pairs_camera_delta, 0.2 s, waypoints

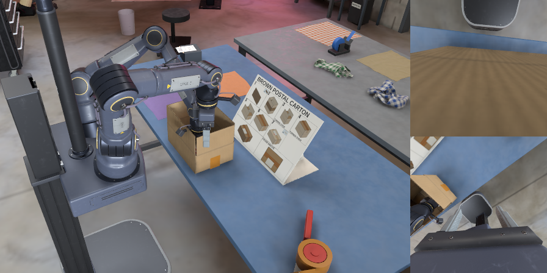R 6 -5 1243, 0 79 61, -4 61 -79, 80. L -30 69 1623, -1 79 61, -49 -54 69, 85. Base. Camera 1083, 1 -79 -61

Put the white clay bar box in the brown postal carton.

R: position x=+0 y=+0 z=+0 rotation rx=-0.1 ry=-0.5 rz=+0.3 | L: position x=+0 y=+6 z=+4 rotation rx=-0.2 ry=-0.7 rz=-0.9 grip=-3 | base forward=+0 left=+1 turn_left=+0.0
